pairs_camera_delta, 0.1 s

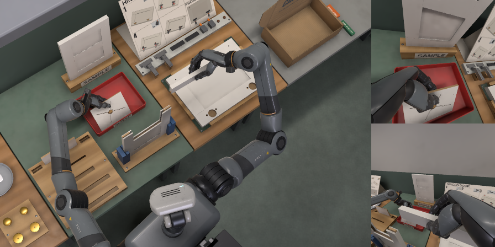R 35 -177 1744, -57 59 57, -61 -77 19, 9, tips 17 33 123, 25 59 124, 6 57 124, -13 56 120. L -319 -77 1981, 77 18 62, 49 47 -74, 0, tips 17 -38 123, 24 -55 124, 6 -53 124, -13 -51 121. Base. Camera 1929, 8 -34 -94

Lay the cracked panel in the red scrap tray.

R: position x=+0 y=+0 z=+0 grip=-9 thumb thumb_x=+4 thumb_y=+33 thumb_z=-15 index index_x=-2 index_y=-21 index_z=-10 middle middle_x=+0 middle_y=-15 middle_z=-8 ring ring_x=+0 ring_y=-4 ring_z=-2 | L: position x=-3 y=-1 z=+4 rotation rx=+0.8 ry=-0.8 rz=+0.4 grip=+1 thumb thumb_x=+1 thumb_y=-4 thumb_z=-1 index index_x=+0 index_y=+2 index_z=-1 middle middle_x=+0 middle_y=+1 middle_z=-1 ring ring_x=+0 ring_y=+0 ring_z=+0 | base forward=+0 left=+0 turn_left=+0.0
